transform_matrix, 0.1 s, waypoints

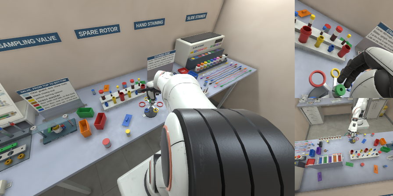R 460 -198 140, 0 -1 -100, 94 -35 1, 32, tips 21 40 177, 33 93 178, 9 92 178, -14 58 83, -31 57 76. Base. Head -32 45. Camera 10 113 702, 60 -37 -70, -52 -85 0
matrix: 0.349 0.937 0.005 0.460 0.937 -0.349 -0.009 -0.198 -0.007 0.008 -1.000 0.140; gripper: 0.032; thumb: 0.021 0.040 0.177; index: 0.033 0.093 0.178; middle: 0.009 0.092 0.178; ring: -0.014 0.058 0.083; little: -0.031 0.057 0.076
base: 0.000 0.000 0.000
head: -0.551 0.781

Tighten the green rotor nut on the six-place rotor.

matrix: 0.352 0.936 -0.008 0.453 0.936 -0.352 -0.003 -0.205 -0.005 -0.006 -1.000 0.140; thumb: 0.022 0.040 0.177; index: 0.033 0.094 0.178; middle: 0.009 0.093 0.178; ring: -0.014 0.057 0.090; little: -0.030 0.057 0.081
base: 0.001 0.000 0.001
head: -0.542 0.780
